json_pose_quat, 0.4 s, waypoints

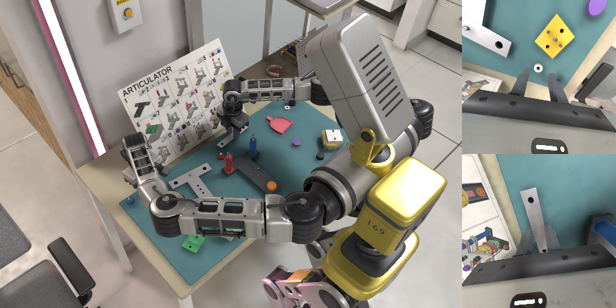R 548 -25 22, 0 0 -100, -100 -7 0, 23. L 540 345 56, -1 0 -100, -13 99 0, 38. Base. Camera -203 657 1138, 48 -43 -77, -67 -74 -1
{"right": {"position": [0.548, -0.025, 0.022], "rotation": [0.001, 0.731, -0.682, 0.000], "gripper": 0.023}, "left": {"position": [0.540, 0.345, 0.056], "rotation": [0.003, 0.068, -0.998, 0.001], "gripper": 0.038}, "base": [0.000, 0.000, 0.000]}

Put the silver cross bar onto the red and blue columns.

{"right": {"position": [0.543, -0.022, 0.049], "gripper": 0.013}}
